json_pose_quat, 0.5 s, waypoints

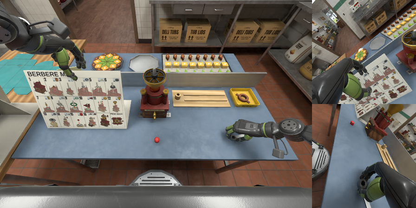R 322 -386 15, 1 -1 -100, 55 84 0, 23, tips 15 27 124, 24 65 126, 6 64 125, -10 40 66, -22 39 60. L 430 265 342, 0 0 -100, -100 1 0, 43, tips 15 -18 124, 24 -75 126, 6 -76 125, -10 -40 66, -22 -39 59. Base. Head 0 54. Camera 94 0 619, 58 0 -81, 0 -100 0
{"right": {"position": [0.322, -0.386, 0.015], "rotation": [0.006, 0.286, 0.958, -0.003], "gripper": 0.023, "thumb": [0.015, 0.027, 0.124], "index": [0.024, 0.065, 0.126], "middle": [0.006, 0.064, 0.125], "ring": [-0.010, 0.040, 0.066], "little": [-0.022, 0.039, 0.060]}, "left": {"position": [0.430, 0.265, 0.342], "rotation": [0.000, -0.704, 0.710, 0.002], "gripper": 0.043, "thumb": [0.015, -0.018, 0.124], "index": [0.024, -0.075, 0.126], "middle": [0.006, -0.076, 0.125], "ring": [-0.010, -0.040, 0.066], "little": [-0.022, -0.039, 0.059]}, "base": [0.000, 0.000, 0.000], "head": [0.002, 0.949]}

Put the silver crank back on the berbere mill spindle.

{"right": {"position": [0.325, -0.380, 0.052], "rotation": [0.007, 0.289, 0.957, -0.003], "gripper": 0.005, "thumb": [0.018, 0.060, 0.112], "index": [0.021, 0.047, 0.120], "middle": [0.005, 0.050, 0.118], "ring": [-0.010, 0.040, 0.061], "little": [-0.021, 0.040, 0.055]}, "left": {"thumb": [0.016, -0.017, 0.124]}}
